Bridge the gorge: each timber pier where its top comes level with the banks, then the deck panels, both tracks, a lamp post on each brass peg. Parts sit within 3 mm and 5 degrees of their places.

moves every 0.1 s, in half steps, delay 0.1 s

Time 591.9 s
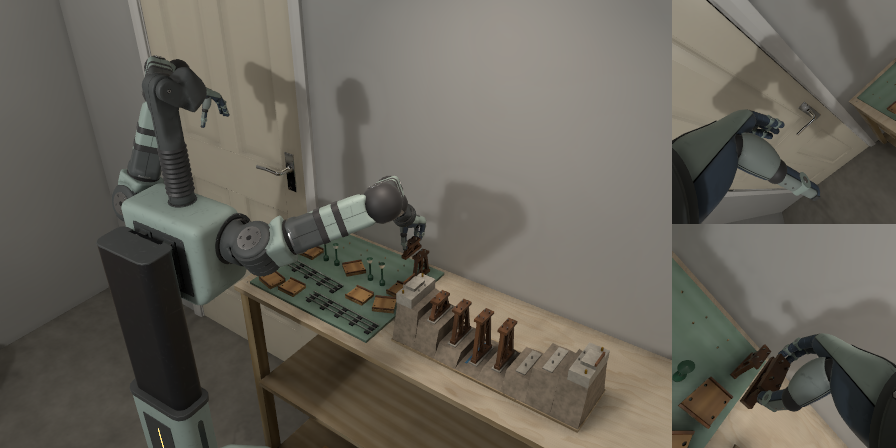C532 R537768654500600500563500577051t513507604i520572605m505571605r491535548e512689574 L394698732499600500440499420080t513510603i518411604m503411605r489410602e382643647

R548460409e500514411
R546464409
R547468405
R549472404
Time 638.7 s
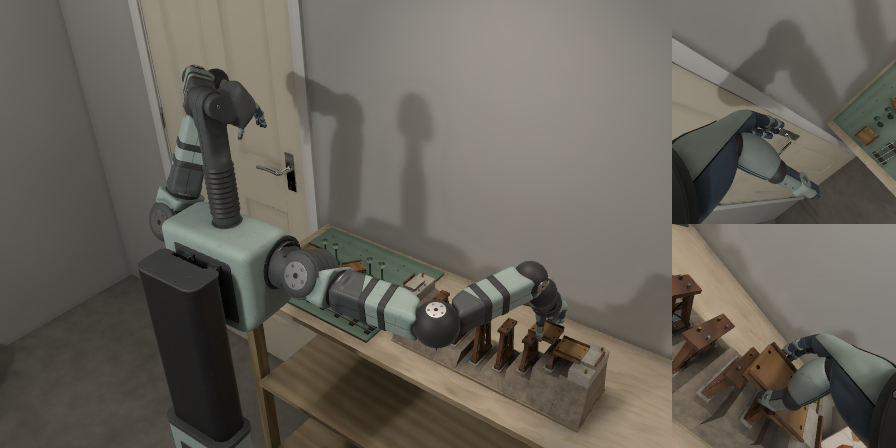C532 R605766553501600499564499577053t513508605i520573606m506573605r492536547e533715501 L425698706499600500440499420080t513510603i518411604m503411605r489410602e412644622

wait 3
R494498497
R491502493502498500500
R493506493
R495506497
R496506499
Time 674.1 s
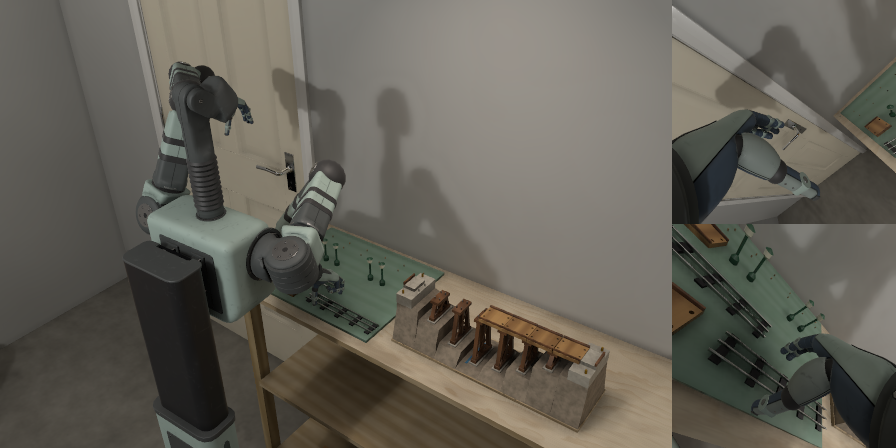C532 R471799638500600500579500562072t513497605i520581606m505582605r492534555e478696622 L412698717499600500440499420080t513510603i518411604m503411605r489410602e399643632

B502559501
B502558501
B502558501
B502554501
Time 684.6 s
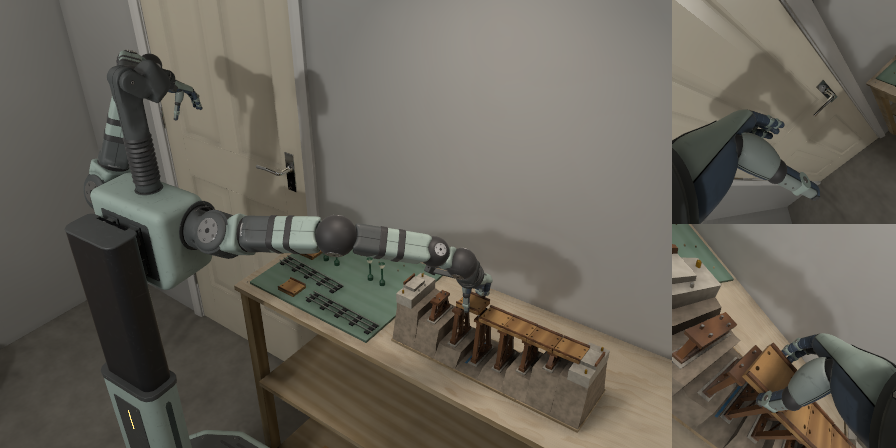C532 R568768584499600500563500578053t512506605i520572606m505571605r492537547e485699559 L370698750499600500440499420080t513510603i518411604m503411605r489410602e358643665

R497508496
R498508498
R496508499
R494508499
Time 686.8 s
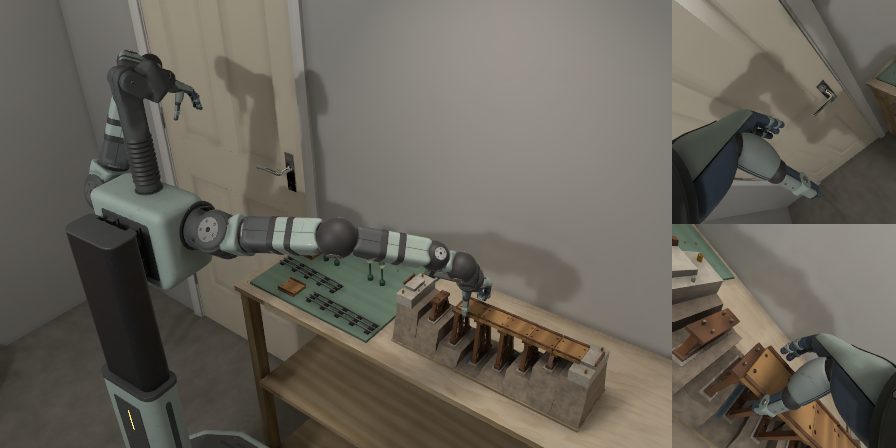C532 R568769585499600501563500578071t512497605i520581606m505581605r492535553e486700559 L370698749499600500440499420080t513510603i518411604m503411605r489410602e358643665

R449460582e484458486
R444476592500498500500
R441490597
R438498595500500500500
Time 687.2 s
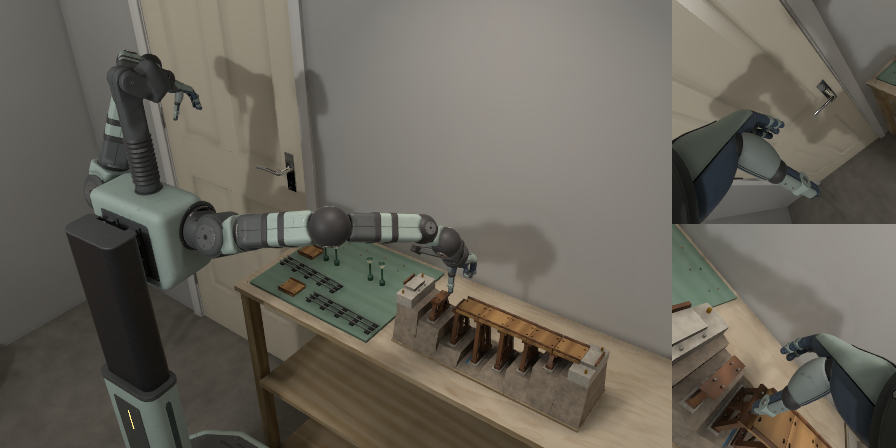C532 R560761600500600501563500577071t512497605i520581606m505581605r492534555e482691557 L370698750499600500441499420080t513510603i518411604m503411605r489410602e357643665

R434502590
R429506586
R424512581e504494514
R420518580e507496519
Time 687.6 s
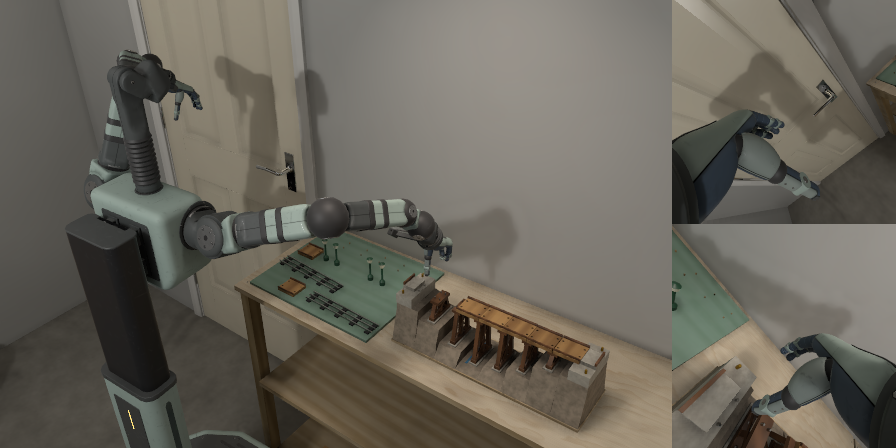C532 R547762619500600500563500577071t512497605i520581606m505581605r492534555e482687558 L370698750499600500440499420080t513510603i518411604m503411605r489410602e358643665

R419522574500500500500e508494527
R416528568e509492533
R414534562e509496537
R411538557e510496543
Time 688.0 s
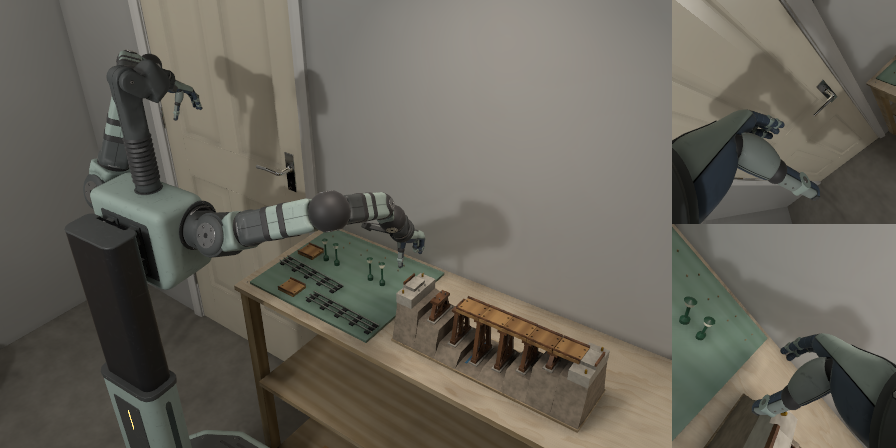C532 R531767636500600500563500577071t512497605i520581606m505581605r492534555e483685563 L370698750499600500440499420080t513510603i518411604m503411605r489410602e358643665

R410540553500500500500e511498551
R410538549e512498557
R405540543e511500563
R404540537e508500570
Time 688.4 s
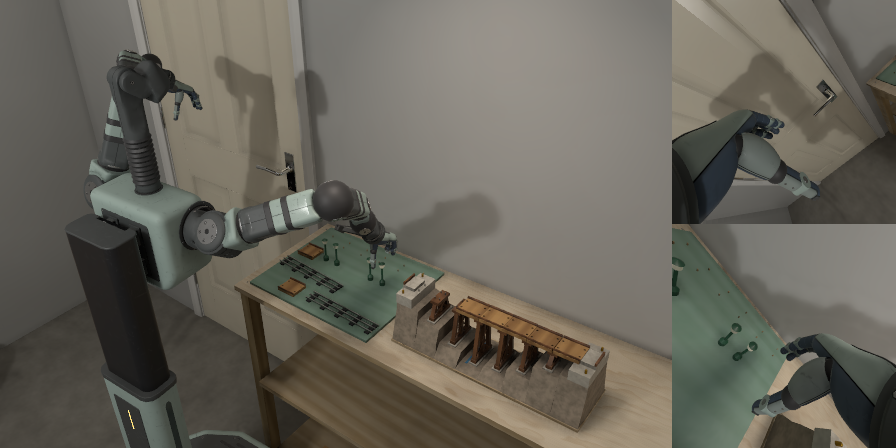C532 R512776648499600500564501577071t512497605i520581606m505581605r492534555e485685573 L370698750499600500440499420080t513510603i518411604m503411605r489410602e358643664

R402540534500500498500e504502576
R399536532
R397536528
R398534522
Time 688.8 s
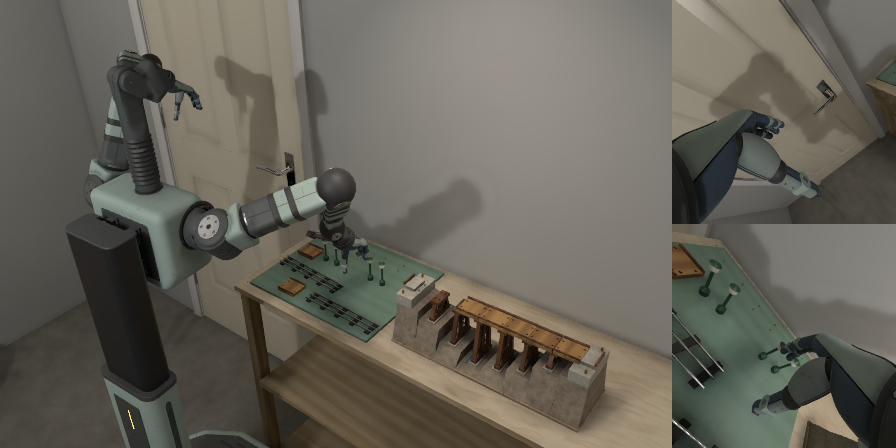C532 R492785656500600500564500577071t512497605i520581606m505581605r492534555e486685589 L370698750499600500440499420080t513510603i518411604m503411605r489410602e358643664

R394534519
R393530515
R390528511
R390528509e435532630
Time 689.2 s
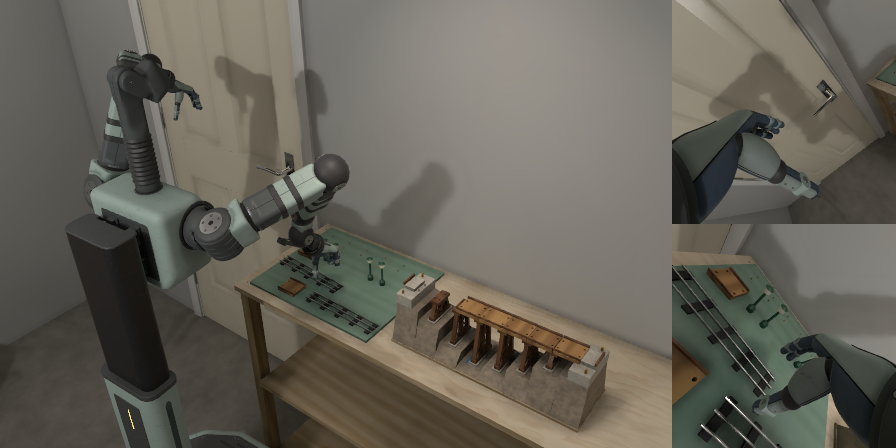C532 R470793660500600499563501577071t512497605i520581606m505581605r492534555e482687612 L370698750499600500440499420080t513510603i518411604m503411605r489410602e358643664

R400526506
R418524505
R444522504
R472520500
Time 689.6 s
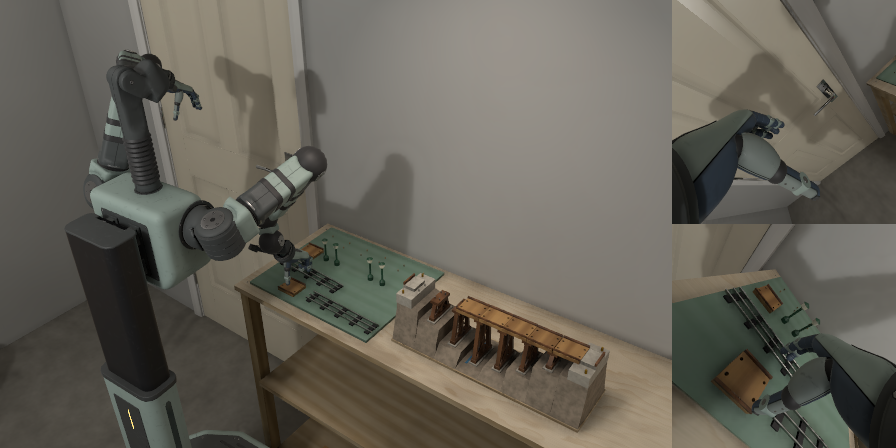C532 R450799662500600499563501577071t512497605i520581606m505581605r492534555e468694637 L370698750499600500440499420080t513510603i518411604m503411605r489410602e358643664

R492514497
R501508496
R502504498
hold
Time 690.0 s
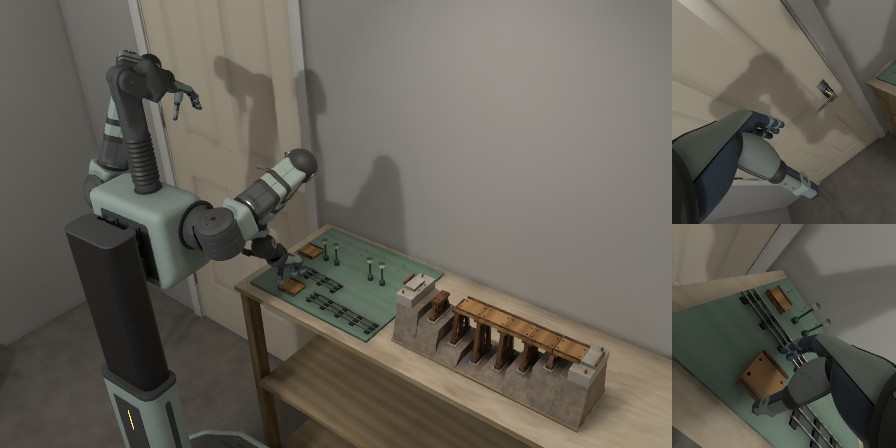C532 R446802662500600499564501577071t512497605i520581606m505581605r492534555e463698642 L370698750499600500440499420080t513510603i518411604m503411605r489410602e358643664

hold
hold
hold
hold
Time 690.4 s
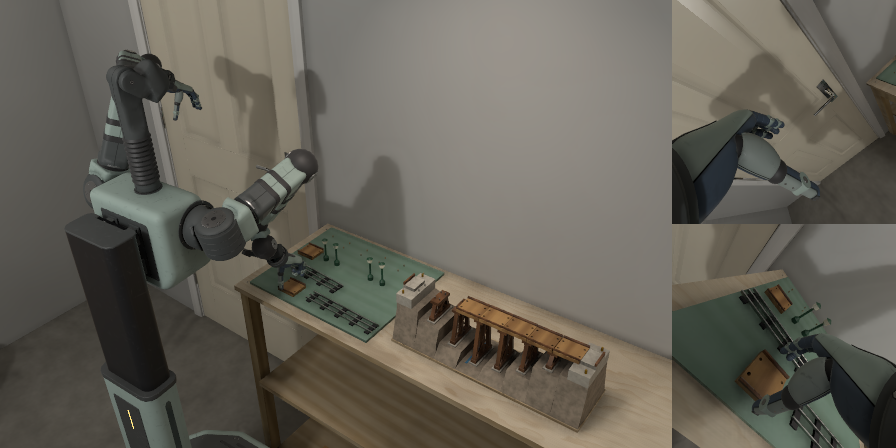C532 R446802662500600499564501577071t512497605i520581606m505581605r492534555e463698642 L370698750499600500440499420080t513510603i518411604m503411605r489410602e358643664

hold
R501500496
hold
R501500496
R499500496
hold
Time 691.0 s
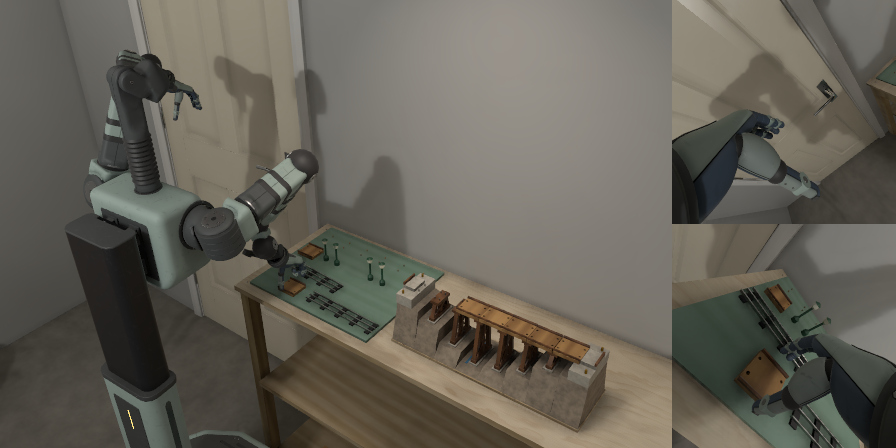C532 R446802662500600499564501577071t512497605i520581606m505581605r492534555e464698642 L370698750499600500440499420080t513510603i518411604m503411605r489410602e358643664

hold
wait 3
R500508498t500501500i500498500m500498500
R500518498t500504500i500496500m500495500
R499522496500502500500
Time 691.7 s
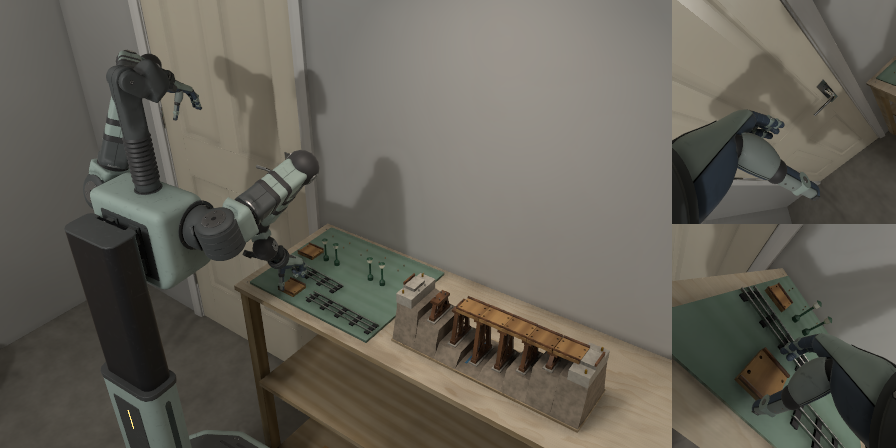C532 R446804662500600499564501577070t512498605i520580606m505580605r492534555e464699642 L370698750499600500440499420080t513510603i518411604m503411605r489410602e358643664

R500520498t500504500i500496500m500495500
R498514498t500503500i500496500m501495500
R498508498t500503500i500496500m501495500
Rt500503500i500496500m500495500
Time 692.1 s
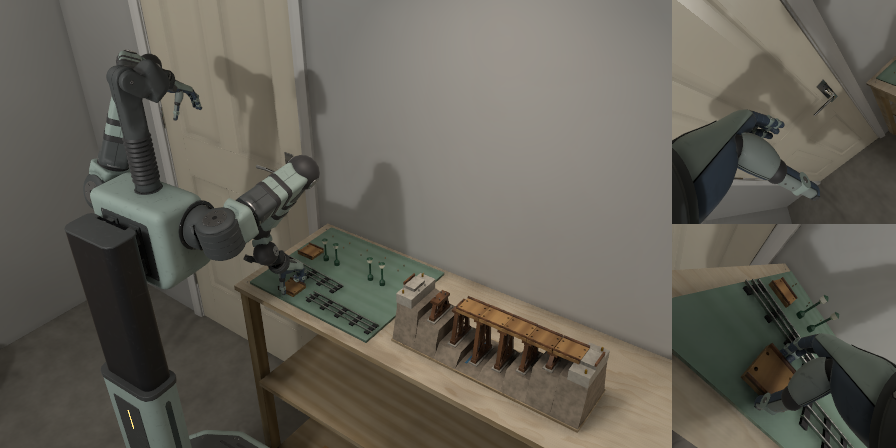C532 R447808662500600499564501577059t513503605i520575606m505574605r492534555e464703643 L370698750499600500440499420080t513510603i518411604m503411605r489410602e358643664

Rt500503500i500496500m500495500
Rt500499500i500496500m499500500
Ri500496500m500501500
Rt500504500i500499500m500498500
Rt501511500i500498500m500495499r500500498
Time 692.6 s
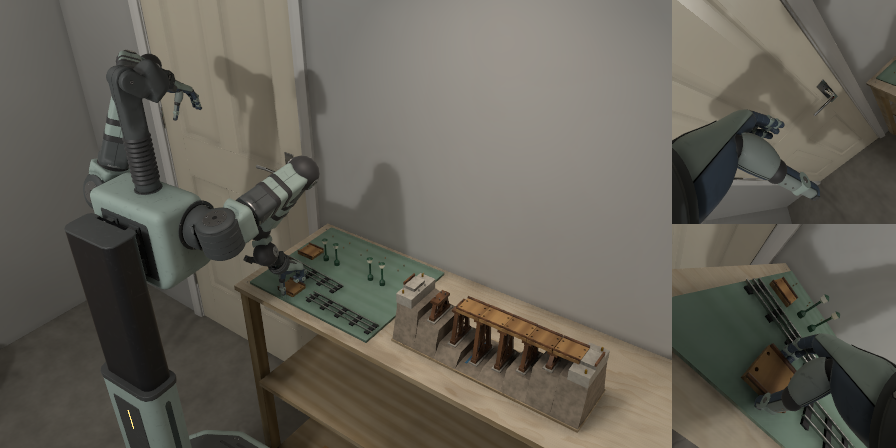C532 R446808662500600499564501577057t513502605i520571606m505572605r492534555e464703643 L370698750499600500440499420080t513510603i518411604m503411605r489410602e358643664

Rt501517500i500495500m500492499
Rt501517500i499493500m500492499r500500497
R500496498t500516499i499492500m500491499
R500476498r500500498
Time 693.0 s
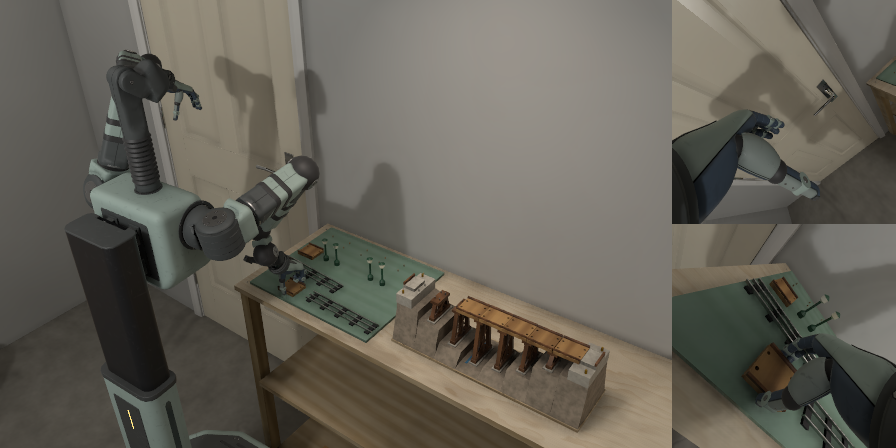C532 R446808662500600499564501577053t513505605i520571606m505571605r492534553e464703643 L370698750499600500440499420080t513510603i518411604m503411605r489410602e358643664

R508456497i500492499r500500498
R542450498r500500498e552448440
R580458497e585448398
R604464494r500500498e588454373
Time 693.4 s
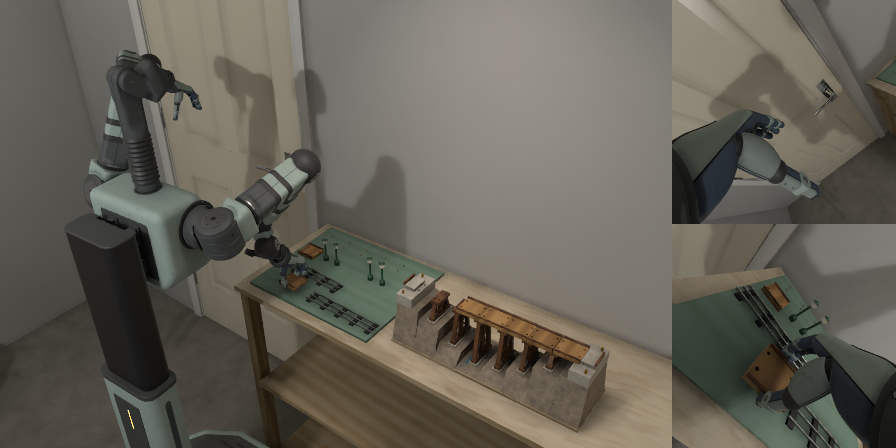C532 R450801662500600499564501577053t512505605i520571605m505571605r492534551e468696638 L370698750499600500440499420080t513510603i518411604m503411605r489410602e358643664

R610466493e571464371
R608464491
R603462488t501516499i499493500r500501498
R601460484
